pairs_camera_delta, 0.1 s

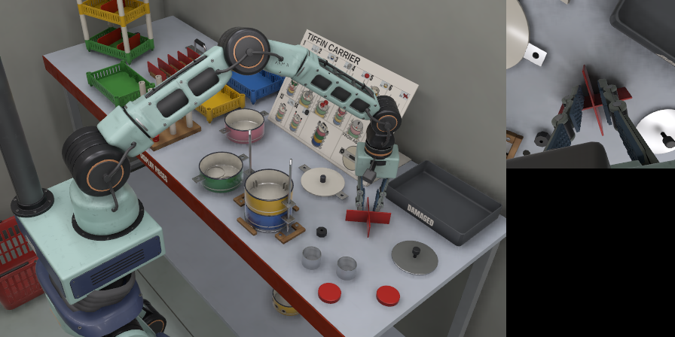R 291 97 1430, 1 77 64, 99 7 -10, 26. Base. Camera 1011, 0 -78 -63

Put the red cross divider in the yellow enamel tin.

position x=+0 y=+0 z=+0 rotation rx=-0.4 ry=+0.0 rz=+0.0 grip=-25 | base forward=+0 left=+0 turn_left=+0.0
